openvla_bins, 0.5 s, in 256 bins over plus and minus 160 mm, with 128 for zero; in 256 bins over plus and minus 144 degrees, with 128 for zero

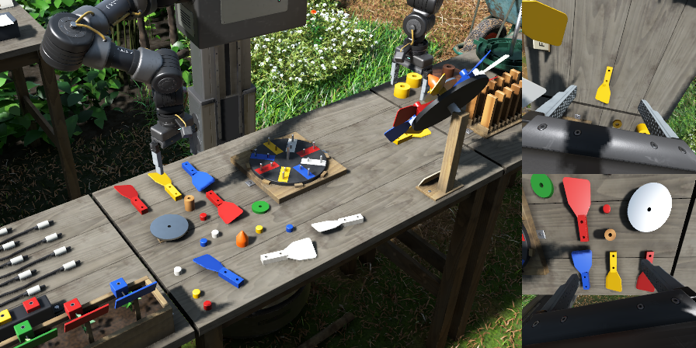R -226 -39 1716, 3 80 60, -68 46 -57, 110. L 446 -259 1922, 0 81 59, -58 -48 66, 110. Base. Camera 1119, 0 -81 -59

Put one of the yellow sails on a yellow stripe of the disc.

111 135 140 128 134 134 255 128 128 128 128 128 128 255 128 128 128
